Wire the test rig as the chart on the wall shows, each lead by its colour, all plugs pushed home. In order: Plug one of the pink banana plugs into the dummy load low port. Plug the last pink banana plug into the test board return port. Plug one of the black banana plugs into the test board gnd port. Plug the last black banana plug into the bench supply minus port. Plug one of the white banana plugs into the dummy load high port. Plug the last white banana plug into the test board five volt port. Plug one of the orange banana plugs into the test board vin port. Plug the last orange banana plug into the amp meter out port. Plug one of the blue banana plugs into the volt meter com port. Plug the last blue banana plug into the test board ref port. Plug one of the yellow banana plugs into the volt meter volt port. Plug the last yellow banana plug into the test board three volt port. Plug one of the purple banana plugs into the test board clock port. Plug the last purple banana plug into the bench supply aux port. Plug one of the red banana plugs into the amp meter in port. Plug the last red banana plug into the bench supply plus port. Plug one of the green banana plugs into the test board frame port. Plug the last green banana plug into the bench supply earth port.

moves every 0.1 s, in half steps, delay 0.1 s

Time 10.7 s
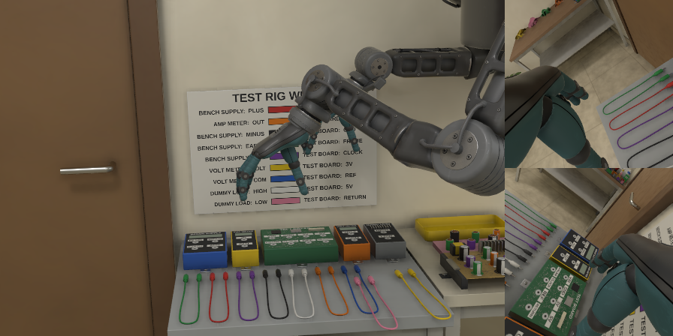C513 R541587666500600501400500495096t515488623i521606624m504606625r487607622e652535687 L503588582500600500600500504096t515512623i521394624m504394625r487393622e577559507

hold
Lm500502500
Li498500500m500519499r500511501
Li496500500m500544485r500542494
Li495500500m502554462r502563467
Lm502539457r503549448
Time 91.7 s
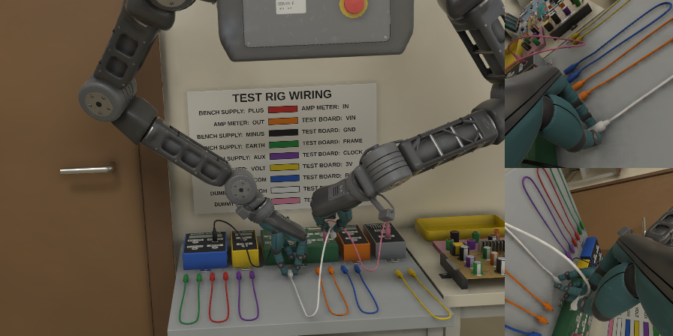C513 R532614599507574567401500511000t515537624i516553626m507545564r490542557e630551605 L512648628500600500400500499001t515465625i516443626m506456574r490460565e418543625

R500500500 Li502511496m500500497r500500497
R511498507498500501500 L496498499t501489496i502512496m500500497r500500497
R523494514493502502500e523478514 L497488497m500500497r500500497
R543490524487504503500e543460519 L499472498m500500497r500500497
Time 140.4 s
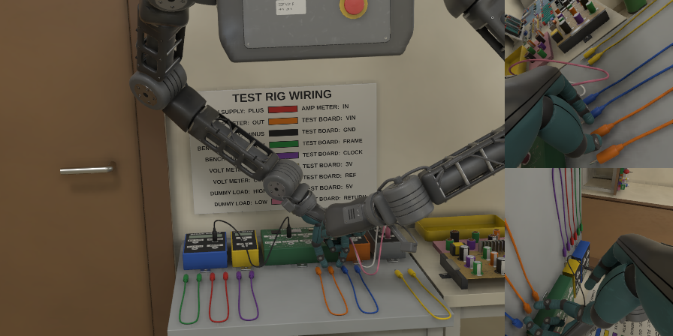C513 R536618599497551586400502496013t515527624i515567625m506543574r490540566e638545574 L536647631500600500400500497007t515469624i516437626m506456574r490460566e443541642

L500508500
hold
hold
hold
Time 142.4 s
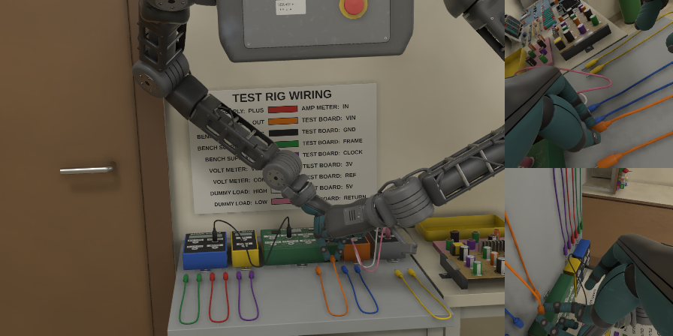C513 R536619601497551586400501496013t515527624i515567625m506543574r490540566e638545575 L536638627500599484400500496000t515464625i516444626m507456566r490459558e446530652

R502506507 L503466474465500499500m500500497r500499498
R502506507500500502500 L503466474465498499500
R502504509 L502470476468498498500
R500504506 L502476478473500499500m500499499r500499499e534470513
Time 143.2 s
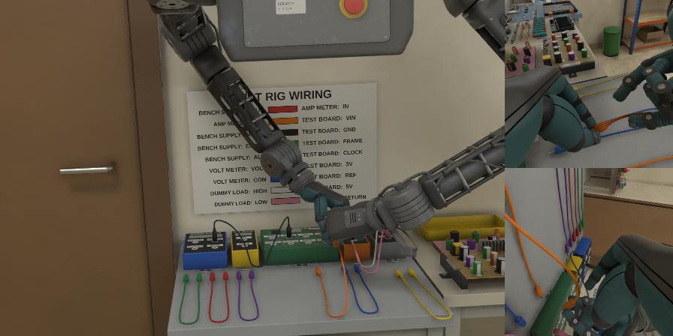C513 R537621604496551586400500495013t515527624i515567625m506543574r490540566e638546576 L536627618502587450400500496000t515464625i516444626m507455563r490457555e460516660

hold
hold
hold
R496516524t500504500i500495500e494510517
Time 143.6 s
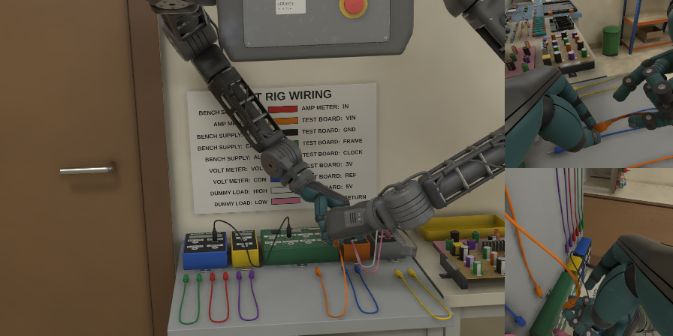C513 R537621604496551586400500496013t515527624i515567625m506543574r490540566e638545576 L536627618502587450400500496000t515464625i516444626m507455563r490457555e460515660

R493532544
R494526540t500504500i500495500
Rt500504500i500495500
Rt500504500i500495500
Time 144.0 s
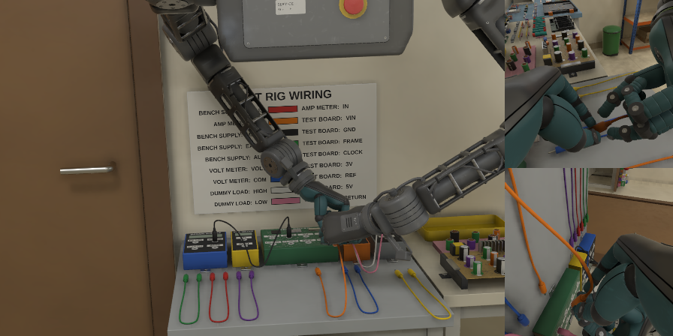C513 R536626610496551586400500495005t515532624i515561626m506543574r490540566e636548580 L536627618502587450400500496000t515464625i516444626m507455563r490457555e460515660

Rt500504500i501494500
Rt500504500i501494500
Rt500504500i501494500
Rt500504500i500500499
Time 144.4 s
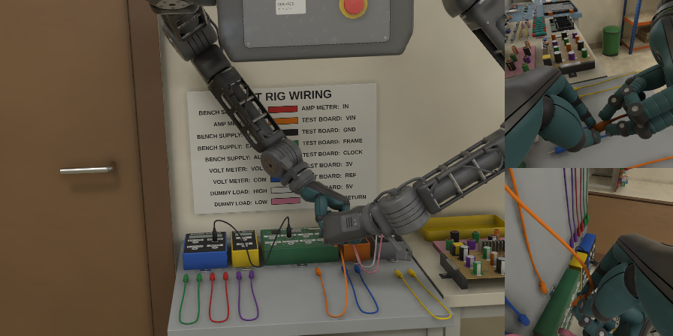C513 R536626610496551586400500495000t515536624i516555626m506543574r490540566e636548579 L536627618502587450400500496000t515464625i516443626m507455563r490457555e460515660

Rt500501500i500496499
Rt500505498i501491497m500500498r500500498
Rt501507497i502488496m500500497r500500497
Rt501508497i502489496m500500497r500500497
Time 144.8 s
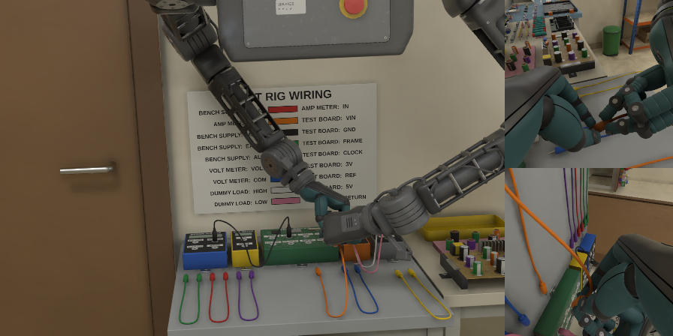C513 R536626610496551586400500495000t515537624i516554626m506544573r490540565e636548579 L536627618502587450400500496000t515464625i516443626m507455563r490457555e460515660

Rm500500497r500500497
R500500500m500500497r500500497 Lt501492497i502510497
Rm500500497r500500497 L500498500t500497499i500503499
Rm500500497r500500497 Lt500501500i500499500
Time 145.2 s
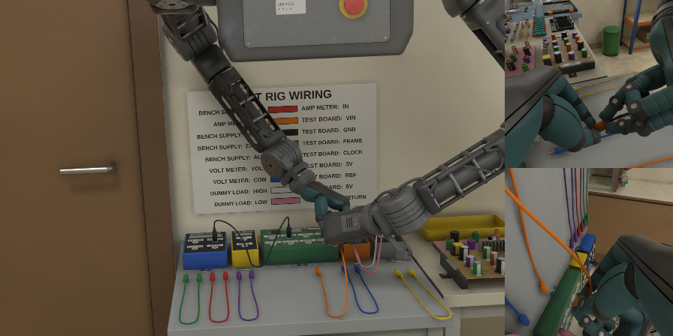C513 R536626610496551586400500495000t515537624i516553626m507544569r490540561e636548579 L536627618502587450400500496000t515464625i516443626m507455563r490457555e460515660

Lt500503500i500497500
Rm500500497r500501498 Lt500505500i499496499
Lt500505500i499495499m500502503r500502505
Lt500502500i499497500m500503505r500502507
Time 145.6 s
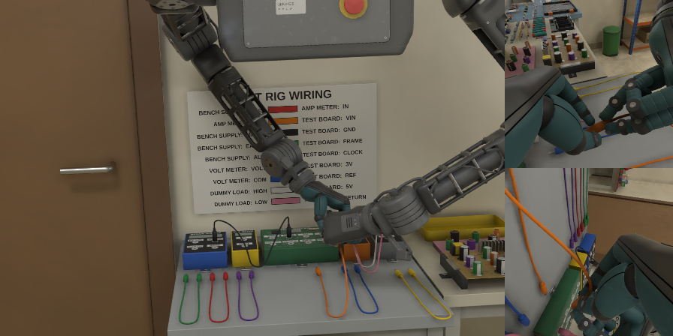C513 R536626610496551586400500495000t515537624i516553626m507544565r490541558e636548579 L536627618502587450400500496007t515469625i515438626m507456564r490458556e460515660

Rm500501498r500501499 Li500499500m500501508r500502508
hold
Lm500500504r500500503
R499498498 Li500501500m499500502r500500502
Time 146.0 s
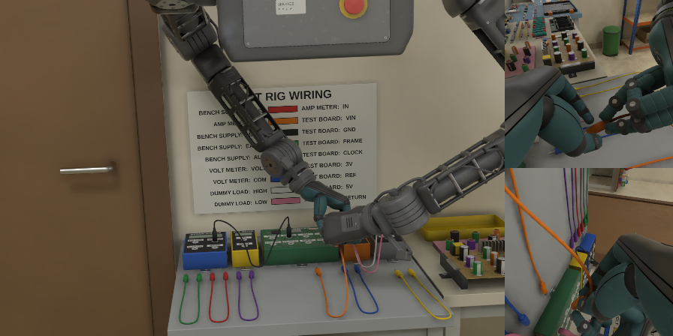C513 R536626610496551586400500495000t515537624i516553626m507545564r490542557e636548579 L536627618502587450400500496007t515469625i515437626m507457572r490460565e460515660

R501488482491506502500 L500498502m499500502
R502478468483512502500 L498492501504500499500
R505476466483512502500 L492472508513500499500m500499502
R507478473485510500500 L483456518522500502500
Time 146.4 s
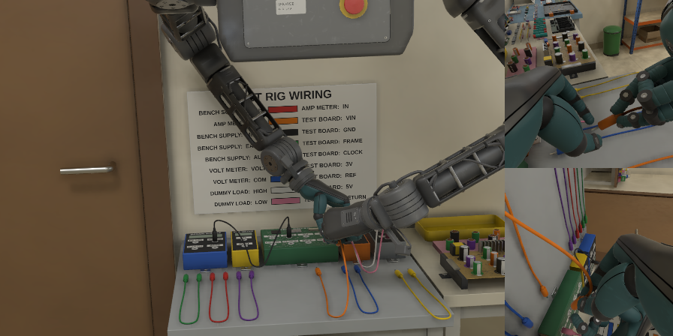C513 R537622604501558581400499502000t515537624i516553626m507545564r490542557e638546576 L536625618502589454400500496006t515469625i515438626m506457573r490460566e457514661

R513478481485510500500 L470462538531500502500
R519478484485512500500 L459486547532500502500
R524478488485512500500 L462522544534500503500
R527478492485512500500 L473552534535500501500
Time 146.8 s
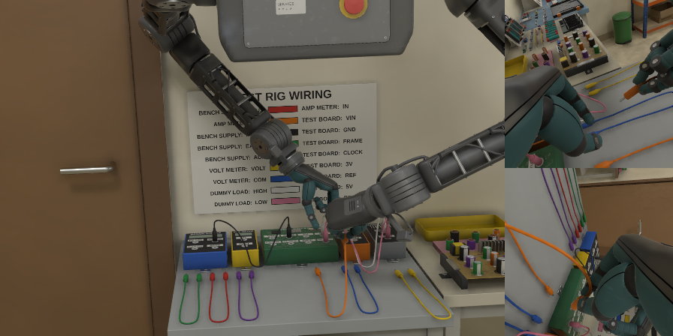C513 R541617601507567573401499511000t515537624i516553626m507545564r490542557e641542574 L528624629501598479400500496007t515469625i515438626m506456574r490460566e444512660

R530480497485510500500 L487568519533500500500
R525484498487510501500 L493566511529500501500e478572459
R520488501491508502500 L499552506522500502500
R514492502494506500500 L499536504516500500500
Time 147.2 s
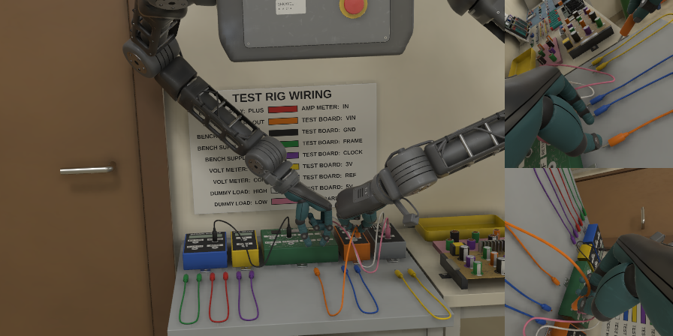C513 R546615600511573567401499517000t515537624i516553626m507545564r490542557e645538574 L527635632500600496400500496007t515469625i515438626m506456574r490460566e438526652

L498518501
hold
R500500500 L502500500
hold
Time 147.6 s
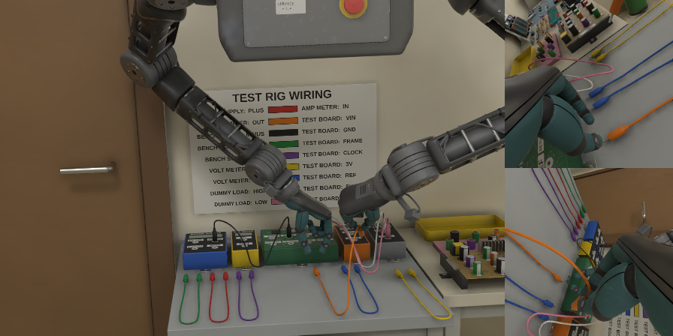C513 R547614600512574566402500518000t515537624i516553626m507545564r490542557e646537574 L527637632500600500400500496007t515469625i515438626m506456574r490460566e437529650

L500500498
hold
L500512494
L501536482502498500500
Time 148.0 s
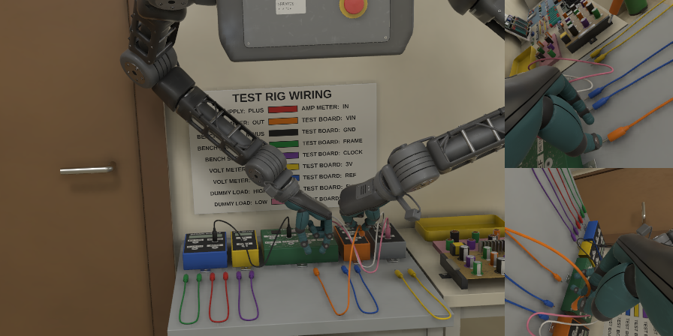C513 R547614600512574566402500518000t515537624i516553626m507545564r490542557e646537574 L527638632500600500400500496007t515469625i515438626m506456574r490460566e437529649

L500548477
L498544485
L500530498
L500520502
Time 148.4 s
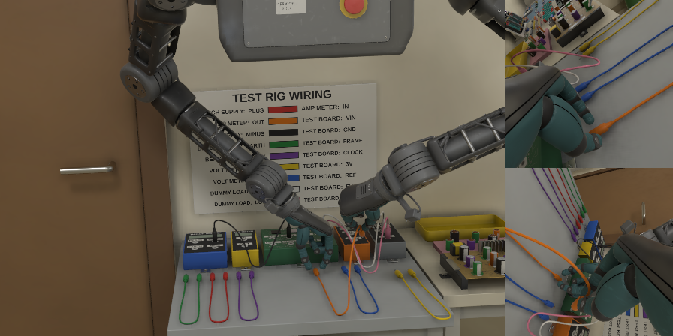C513 R547614600512574566402500518000t515537624i516553626m507545564r490542557e646537574 L527647629500600500400500495007t515469625i515438626m506456574r490460566e438537644

L500512498
hold
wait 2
Lt500494500i500505500
hold
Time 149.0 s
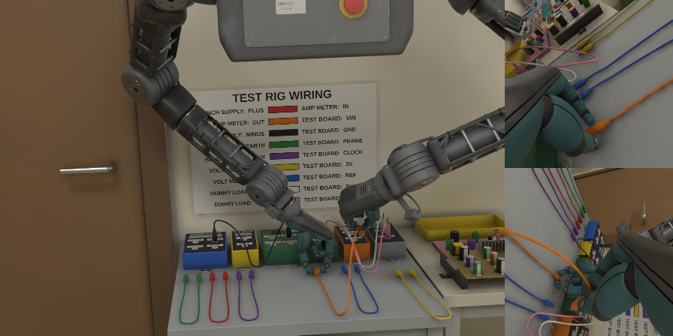C513 R547614600512574566402500518000t515537624i516553626m507545564r490542557e646537574 L527648629500600500400500495007t515469625i515438626m506456574r490460566e438538643

Lt500493500i501506500
L496504499500500502500i501507500
Lt500495498i501505498
Lt501492497i502509496m500500498r500500498
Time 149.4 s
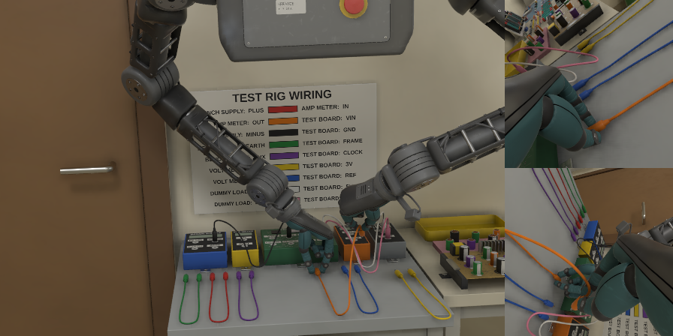C513 R547614600512574566402500518000t515537624i516553626m507545564r490542557e646537574 L527648629500600500400500495000t515464625i516442627m506456574r490460566e438538644

Lt501489496i502512495m500500497r500500497
Li502511496m500500497r500500497
L496496499i502512496m500500497r500500497
L497482497m500500497r500500497
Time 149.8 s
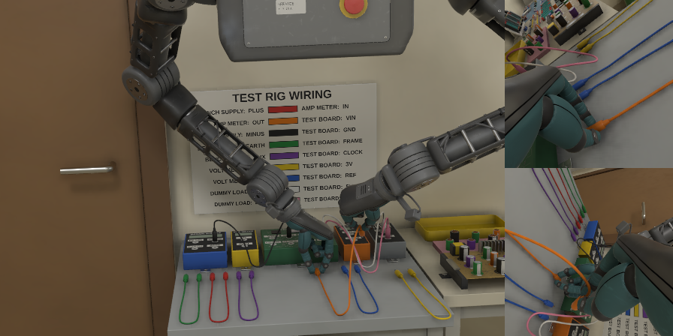C513 R547614600512574566402500518000t515537624i516553626m507545564r490542557e646537574 L527648629500600500400500495000t515463624i516442626m506456571r490460563e438537644

L499456496m500500497r500500497
L502430492e486456529
L501410490496500499500i501511496m500500497r500499497e486438540
L495396488488500499500
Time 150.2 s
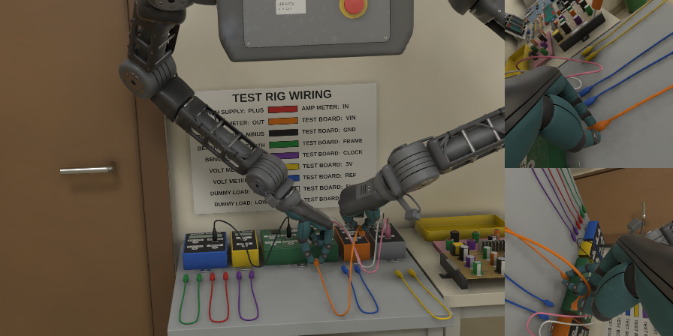C513 R547614600512574566402500518000t515537624i516553626m507545564r490542557e646537574 L527637627500600500400500495000t515464625i516443626m506456568r490460559e435529649

R498500501 L478402488480500499500m500500497r500499498
R495498503498500501500 L458424485477500500500
R486496507496498501500 L446454484480500499500m500500497r500499499
R472494513492498500500 L451476489486500498500
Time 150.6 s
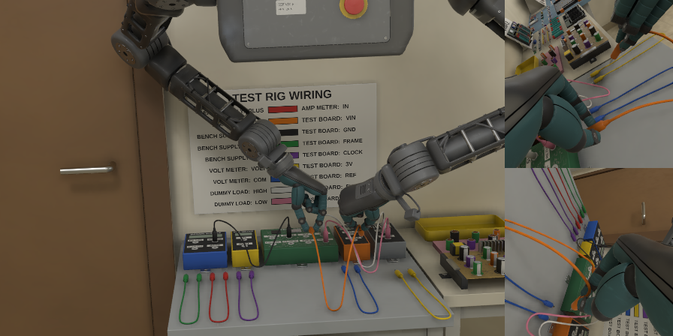C513 R546614600511575565402500518000t515537624i516553626m507545564r490542557e646537575 L521619624500599487400500495000t515464625i516443626m506456565r490459557e429513654

R448490524485496500500 L449492491485502500500
R425486534479494503500 L433500489484502500500
R425484534479494503500 L434500491484500500500
R447488521485496502500 L453500492488500499500
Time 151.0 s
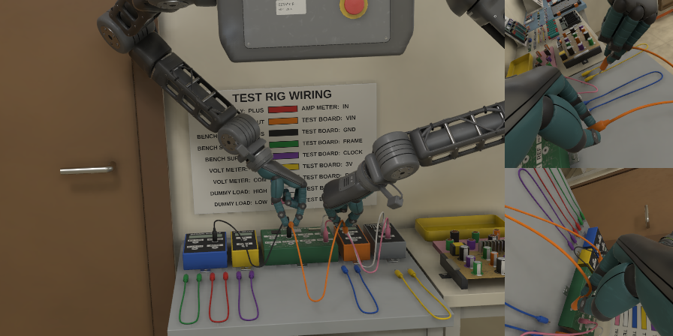C513 R534612606509582557401501514000t515537624i516553626m507545564r490542557e639545577 L508617622501597476400500495000t515464625i516443626m506456563r490458556e422507653

R474494512490498499500 L474500495492500500500
R483496510492498500500 L483502496e487496493
R477494511494498500500e487514519 L480502497496500501500e480500489
R477496511494498500500 L478502496494500500500e479502486
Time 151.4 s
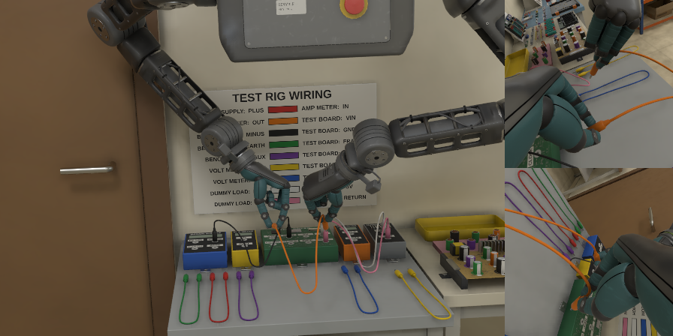C513 R527611609507586550401501512000t515537624i516553626m507545564r490542557e636548580 L502617620501596471400500495000t515464625i516443626m506456563r490458556e418505652

R479496511494498500500 L480500497494500500500e480498489
R479496509493498502500 L480500497e481500487
R477496509493500502500 L480500497496502501500e477502484
R476496514494498500500 L476502496494502500500e466510473
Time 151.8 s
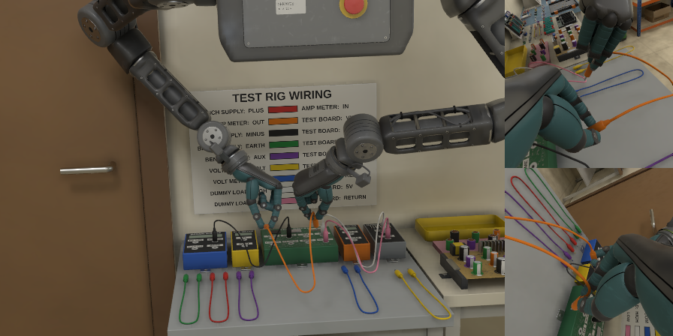C513 R523610610506588547401501511000t515537624i516553626m507545564r490542557e632551583 L498617620501595468400499495000t515464625i516443626m506456563r490458556e414505649

R465494532487496501500 L461500492490500498500e427528430
R451492547483496502500 L445500490486500498500t502489496m500499500r500499499e410538400
R446490556479496501500 L433500489484500498500e418532394
R457494570477494500500 L428500490484502498500e436522403
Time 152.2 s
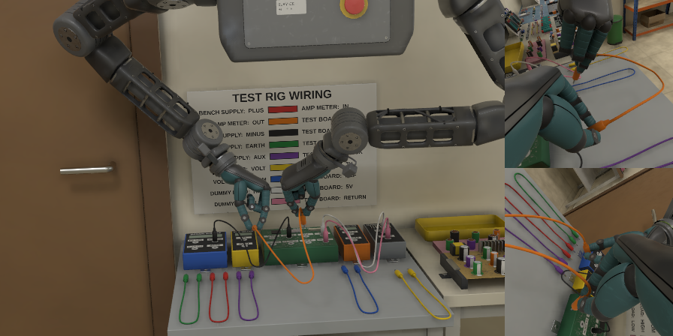C513 R514609617505592538400501509000t515537624i516553626m507545564r490542557e625557593 L489617618501592460400499495000t515464624i516443626m506455563r490457556e398511631

R469498581477494502500 L431500488484502498500e451512417
R479500575481496503500 L447500490488500499500
R484502568481496503500 L467500493492500500500
R485504581477494502500 L486502498
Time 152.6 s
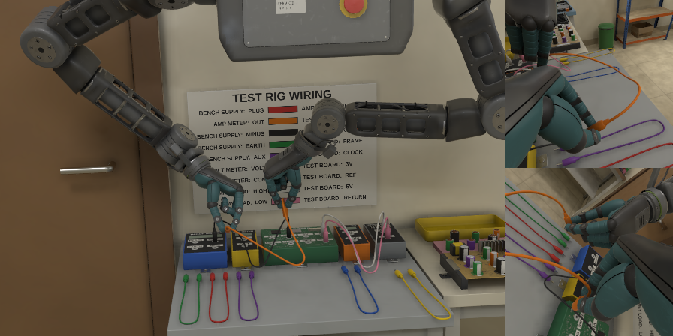C513 R508609632502597524400501505000t515537624i516553626m507545564r490542557e619557609 L476617615502587452400500495000t515464624i516443626m506455563r490457555e391513619

R481506605473492501500
R478512616470492503500
R478522608472494503500
R483544582481496503500
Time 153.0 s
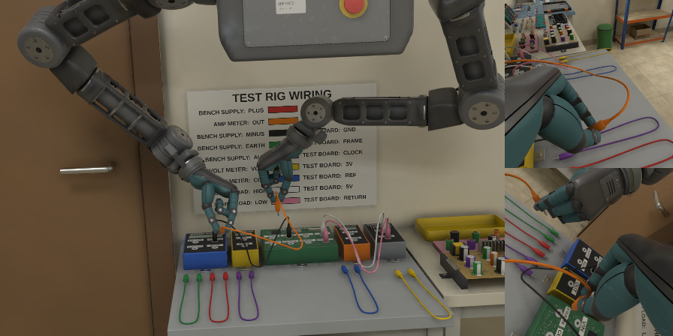C513 R504612653501600505400501499000t515537624i516553626m507545564r490542557e611553627 L475617615502587451400500496000t515464624i516443626m506455563r490457555e391513619

R488560553
R495560526
R499542510
R501522502
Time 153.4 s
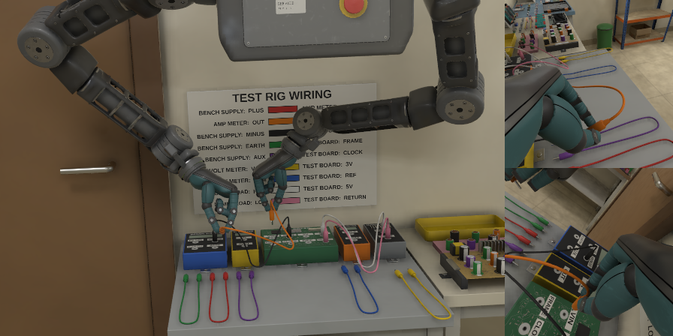C513 R502623663500600499400500497000t515537624i516553626m507545564r490542557e605553630 L475617615502587451400500496000t515464624i516443626m506455563r490457555e391513619

hold
hold
hold
hold
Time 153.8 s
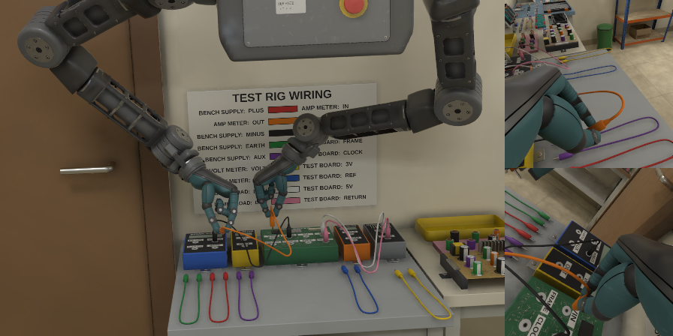C513 R502624663500600500400500497000t515537624i516553626m507545564r490542557e605553630 L475617615502587451400500496000t515464624i516443626m506455563r490457555e391513619

hold
hold
hold
R500508498496500501500
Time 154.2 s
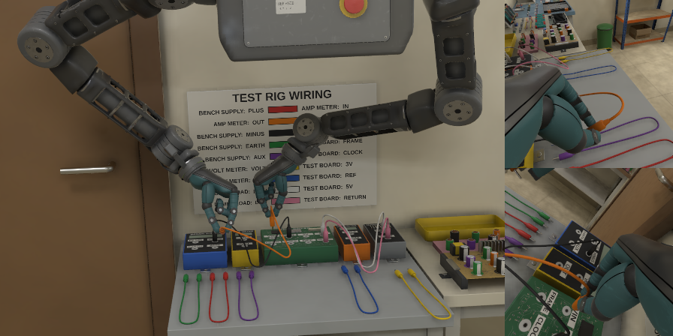C513 R502624663500600500400500497000t515537624i516553626m507545564r490542557e605553630 L475617615502587451400500496000t515464624i516443626m506455563r490457555e391513619

R502516499493502504500
R500518500493502502500
R497518503
R493514504
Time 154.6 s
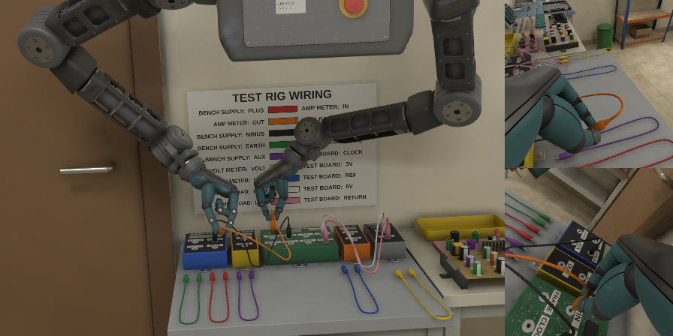C513 R502627662498600496400498498000t515537624i516553626m507545564r490542557e603554630 L475617615502587451400500496000t515464624i516443626m506455563r490457555e391513619

R495512503
hold
hold
hold
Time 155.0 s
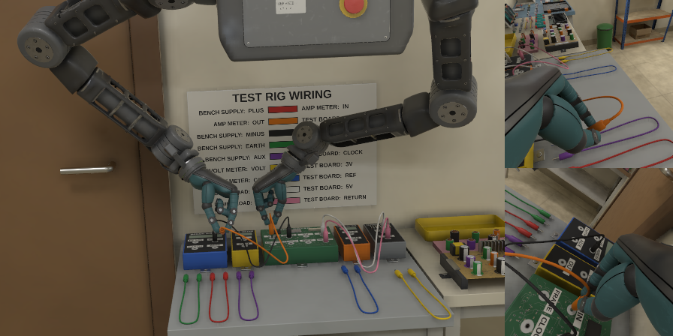C513 R501629663498600496400498498000t515537624i516553626m507545564r490542557e602554630 L475617615502587451400500496000t515464624i516443626m506455563r490457555e391513619

R504512499
R507522498
R507524498
R507524498
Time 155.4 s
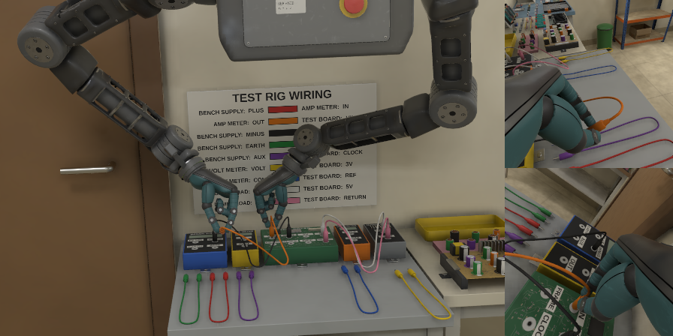C513 R502632663498600496400498498000t515537624i517553626m507545564r490542557e602555629 L475617615502587451400500496000t515464624i516443626m506455563r490457555e391513619

R507526496
R507526496
hold
R510524492
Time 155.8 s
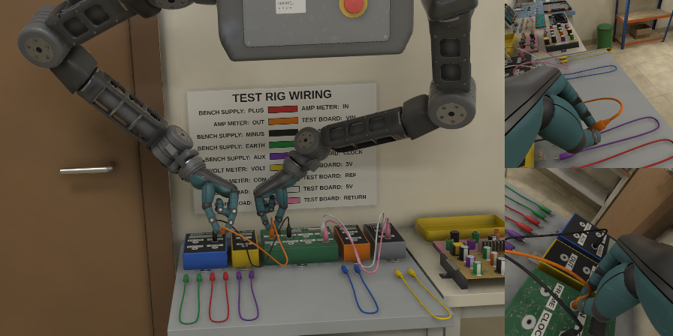C513 R502633663497600496400497498000t515536624i517553625m507545564r490542557e601555629 L475617615502587451400500496000t515464624i516443626m506455563r490457555e391513619

Rm500500501
hold
R508522494t501508498i501492497m500500501r500500501
R505514495t500504499i500497499m500500502r500500502
R500504498t500497500i499507500m500497504r500499505
R500500500t501491500i499513500m500500505r500499506
R500496500t501490501i499514500m500498505r500499506
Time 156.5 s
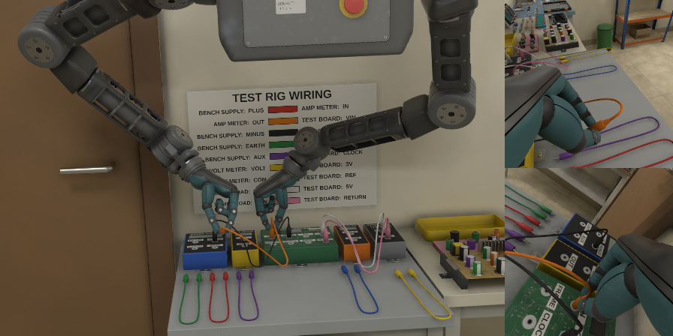C513 R502633663498600496400498498000t515535624i516556625m507543568r490541561e601555629 L475617615502587451400500496000t515464624i516443626m506455563r490457555e391513619

R499468504i499509500m500499504r500499504
R499438504502500500500t500498500m500499503
R497416487510498501500
R496414458521498499500i500499500m500501501
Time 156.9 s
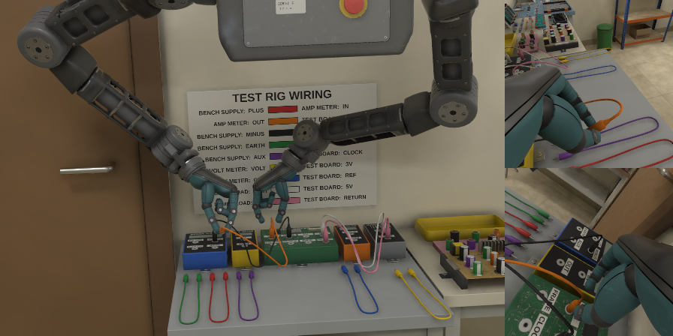C513 R501622663498600499400498498013t515527624i515568625m507542573r490540566e605553630 L475617615502587451400500496000t515464624i516443626m506455563r490457555e391513619

R495434424531498500500i500499500m500501501
R492460401537500501500
R490476388539500500500
R490482386539500500500
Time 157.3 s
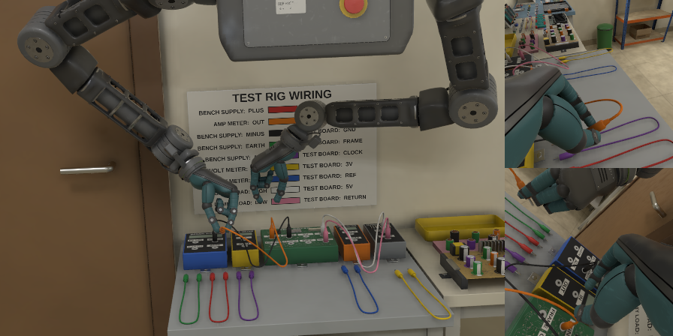C513 R500611648498598520400498497013t515527624i515567625m507543573r490540566e613557618 L475617615502587451400500496000t515464624i516443626m506455563r490457555e391513619

R491484390541498500500
R491486390541498500500 L500500500
R492484388541498500500
R489484390541500500500
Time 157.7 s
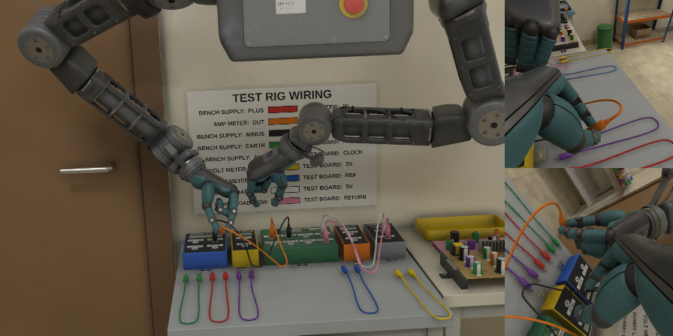C513 R498607625497588547400499496013t515527624i515567625m507543574r490540566e614562596 L475617615502587451400500496000t515464624i516443626m506455563r490457555e391513619

R484486393542500498500e484508403
R471488397542500498500e470508416
R444492421543498501500e442514436
R421498447541498500500e418518456
